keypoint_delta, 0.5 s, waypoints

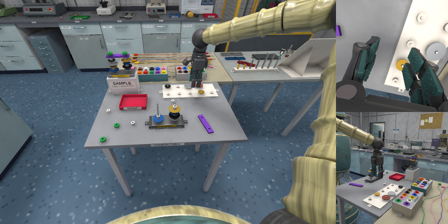R 153 462 747, -1 100 0, -5 0 100, 52. Camera 594, 0 68 73, 100 0 0

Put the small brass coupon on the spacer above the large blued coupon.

R560559555502501502502500502
